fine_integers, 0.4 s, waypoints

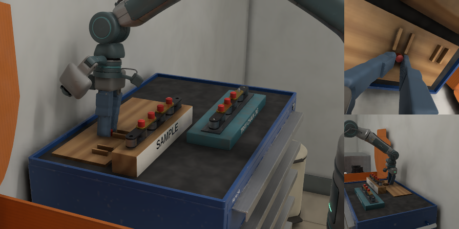R 712 76 21, 0 20 -98, 1 98 20, 14. Base. Camera 177 1174 558, 29 -88 -38, -95 -32 1
71176,7621,2050,-125,-31236,-3196,1434,0,0,0

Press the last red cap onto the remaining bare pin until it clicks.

71121,7676,3296,-123,-31249,-3203,7,0,2,1
